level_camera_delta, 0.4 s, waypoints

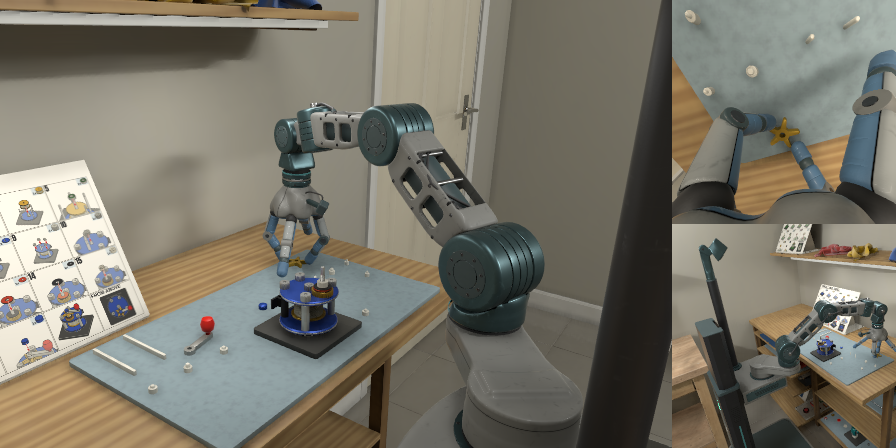R -74 476 1177, 0 100 0, -99 0 16, 36, tips 0 -27 158, 124 0 138, 0 28 157, -124 0 138. Base. Camera 507, 1 32 95, 100 -2 0

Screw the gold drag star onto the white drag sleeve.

R500500500500500500490t500505500i499500501m500496500r500500500 B500500500
